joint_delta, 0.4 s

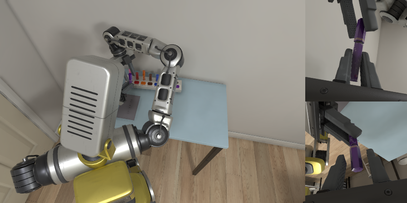R joints 128 33 -120 86 -49 112 19, 395 -224 282, -42 -20 -89, 44 -90 -1, 36. L joints 31 -10 -52 68 -19 50 -125, 393 -222 227, -1 -75 66, -100 2 1, 15. Torso joints 355. Base. Camera -216 -89 999, 50 -22 -84, -35 -94 3

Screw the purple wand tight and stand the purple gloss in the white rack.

R523576581659364429186500 L500500500500500500500485 B500500500
